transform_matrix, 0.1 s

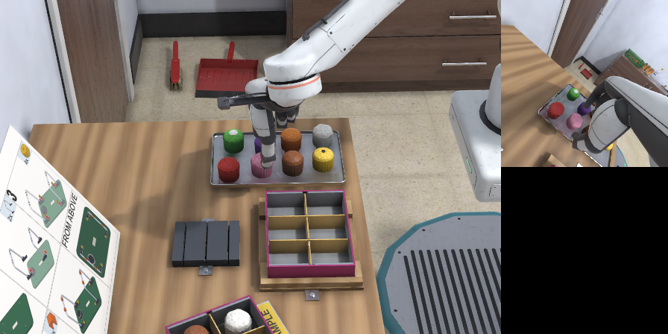R 607 124 82, 3 -3 -100, 16 -99 4, 44, tips 22 21 175, 21 110 174, 8 61 105, -14 57 94, -30 55 85. Camera 620 1340 1051, 1 -76 -64, -100 1 -2
matrix: 0.987 0.160 0.028 0.607 0.161 -0.986 -0.033 0.124 0.023 0.037 -0.999 0.082; gripper: 0.044; thumb: 0.022 0.021 0.175; index: 0.021 0.110 0.174; middle: 0.008 0.061 0.105; ring: -0.014 0.057 0.094; little: -0.030 0.055 0.085

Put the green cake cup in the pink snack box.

matrix: 0.980 0.194 0.047 0.640 0.195 -0.980 -0.026 0.072 0.041 0.035 -0.999 0.077; gripper: 0.033; thumb: 0.022 0.028 0.161; index: 0.023 0.101 0.156; ring: -0.014 0.057 0.093
